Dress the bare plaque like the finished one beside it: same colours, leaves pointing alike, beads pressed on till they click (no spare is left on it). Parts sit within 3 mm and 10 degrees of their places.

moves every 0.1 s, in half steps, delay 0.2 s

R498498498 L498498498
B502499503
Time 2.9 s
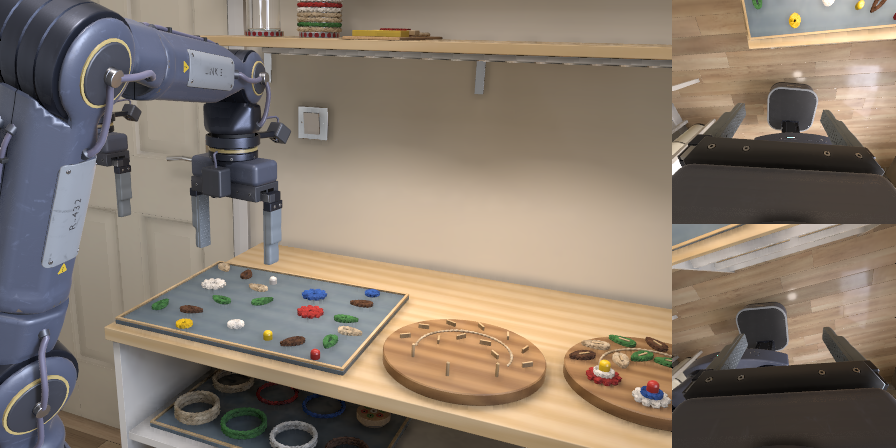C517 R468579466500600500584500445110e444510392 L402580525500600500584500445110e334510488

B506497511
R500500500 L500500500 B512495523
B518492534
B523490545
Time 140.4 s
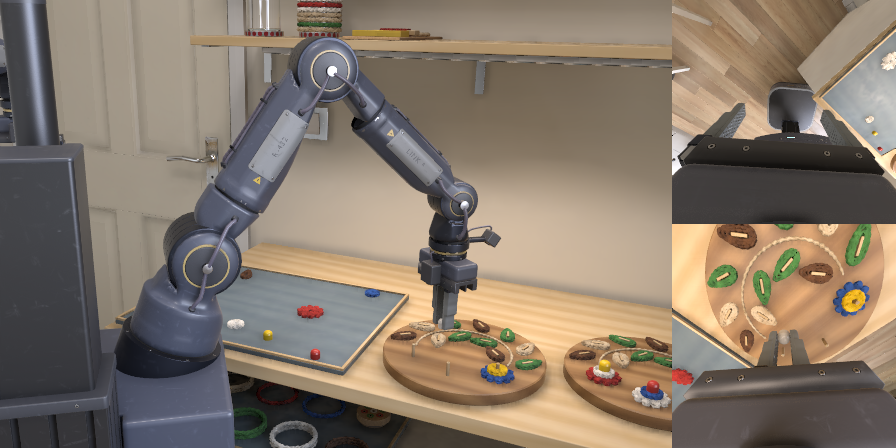C517 R555632520500600501545501411017e498521509 L353580570500600500598500522110e333510496

R566506425
R549510443
R525516469
R506520489
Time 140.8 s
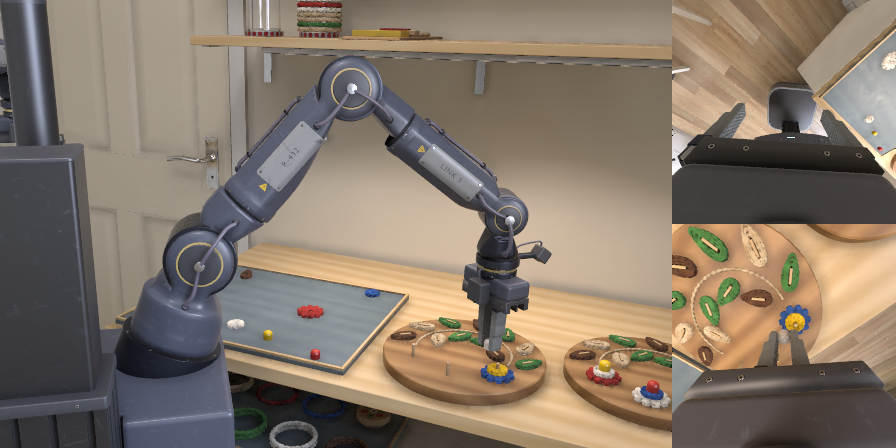C517 R570633505499600501545501411017e507528506 L353580570500600500598500522110e333510496

R498514498
R498504500
hold
hold
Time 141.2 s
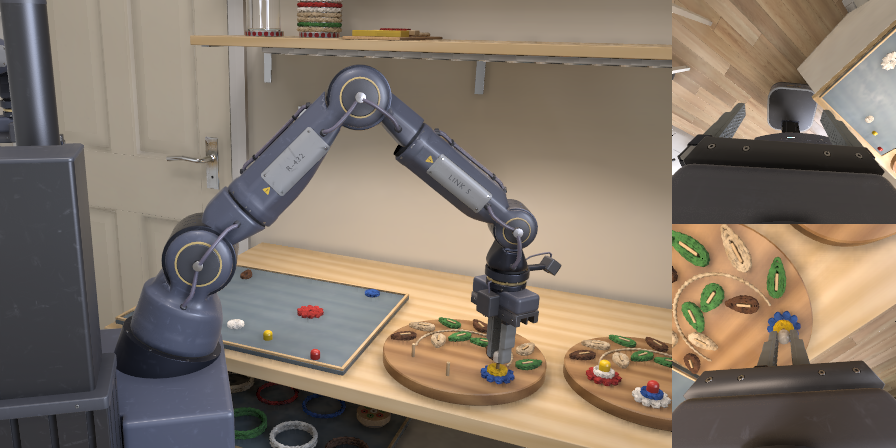C517 R571636503500600500545500411017e509530506 L353580570500600500598500522110e333510496

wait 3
R498500498e501500494
R498502498e501500494
R498504498e504502497
R498508498e504504499
R500508498
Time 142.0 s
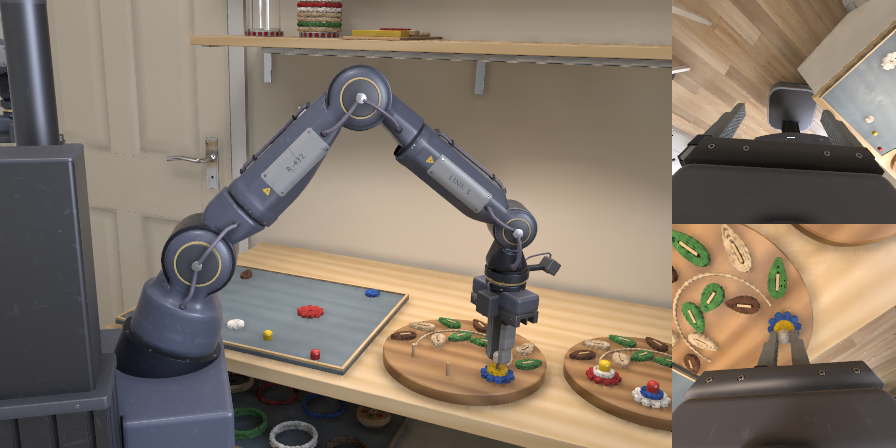C517 R571637503500600500545500411017e509530505 L353580570500600500598500522110e333510496

R500508498
R500508498
R498510498
R498506498
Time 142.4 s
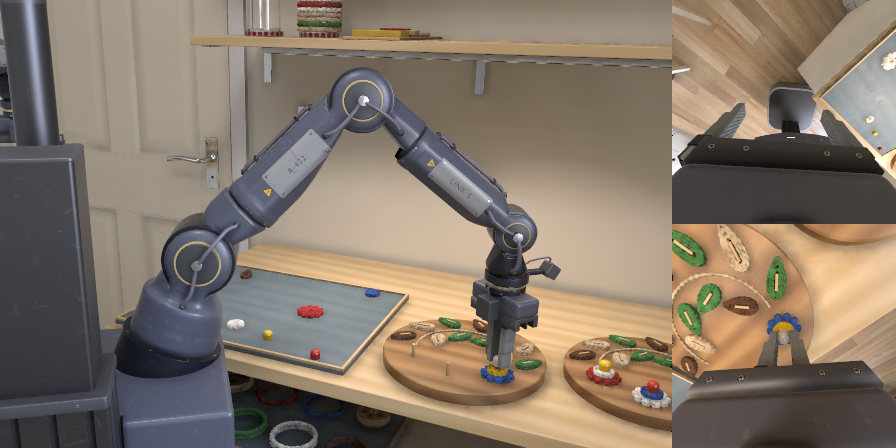C517 R571639503500600500545500411017e510531505 L353580570500600500598500522110e333510496

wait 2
R498502498500500500510
R498498498500500500506
R498490498
R498480498
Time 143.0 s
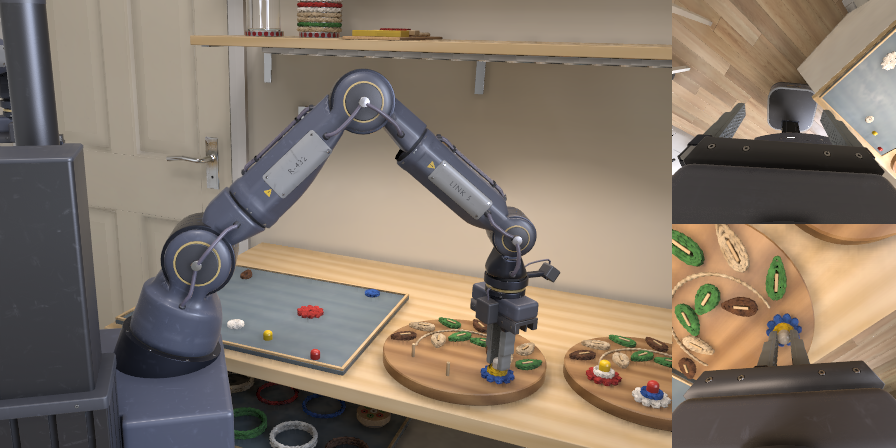C517 R571639503500600500545500411017e510531505 L353580570500600500598500522110e333510496

R498476498
R498482498
R500490498
hold
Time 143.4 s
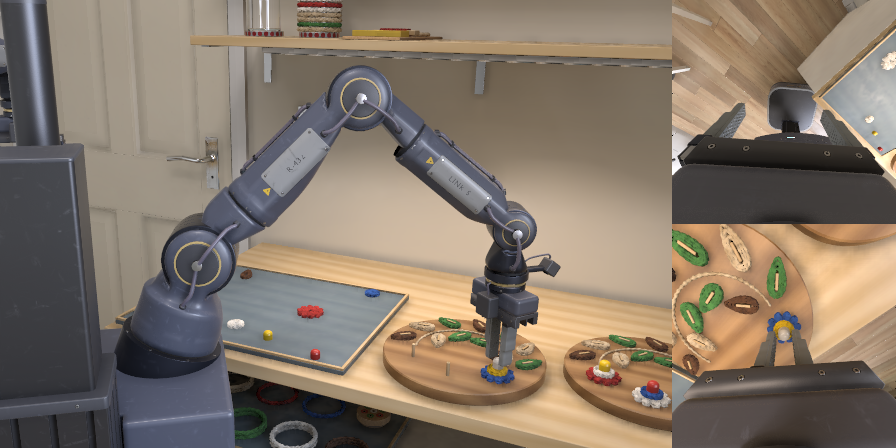C517 R570636503500600500545500411023e508529505 L353580570500600500598500522110e333510496

hold
R498498498500500500477
hold
hold
hold
